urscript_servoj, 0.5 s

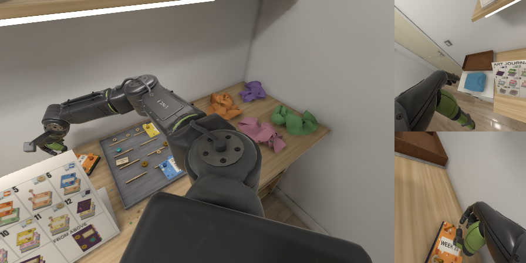R joints 80 45 -97 63 76 -39 23, 655 -337 84, 0 0 -100, 100 6 0, 4, tips 18 33 106, 18 60 108, 7 43 68, -10 41 60, -22 40 54. L joints 127 43 -82 87 89 -98 43, 498 222 524, 0 0 -100, -100 0 0, 96, tips 15 12 123, 21 -106 124, 4 -106 125, -13 -107 122, -28 -104 102. Torso joints 446. Base. Head -75 45. Camera 46 -79 618, 18 -69 -70, -97 -26 0
servoj([1.3981, 0.7810, -1.6965, 1.0954, 1.3249, -0.6784, 0.4084]) # right
rq_move(244) # right
set_thumb([0.018, 0.033, 0.106]) # right
set_index([0.018, 0.060, 0.108]) # right
set_middle([0.007, 0.043, 0.068]) # right
set_ring([-0.010, 0.041, 0.060]) # right
set_little([-0.022, 0.040, 0.054]) # right
servoj([2.2113, 0.7537, -1.4250, 1.5117, 1.5581, -1.7119, 0.7575]) # left
rq_move(0) # left
set_thumb([0.015, 0.012, 0.123]) # left
set_index([0.021, -0.106, 0.124]) # left
set_middle([0.004, -0.106, 0.125]) # left
set_ring([-0.013, -0.107, 0.122]) # left
set_little([-0.028, -0.104, 0.102]) # left
set_torso([0.446])
set_base([0.000, 0.000, 0.0000])
set_head([-1.3092, 0.7794])

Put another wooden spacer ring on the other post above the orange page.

servoj([1.3893, 0.7662, -1.6864, 1.0686, 1.3523, -0.6661, 0.3437]) # right
rq_move(250) # right
set_thumb([0.018, 0.034, 0.105]) # right
set_index([0.019, 0.057, 0.106]) # right
set_ring([-0.010, 0.041, 0.061]) # right
set_little([-0.021, 0.040, 0.054]) # right
set_base([0.000, 0.000, -0.0002])
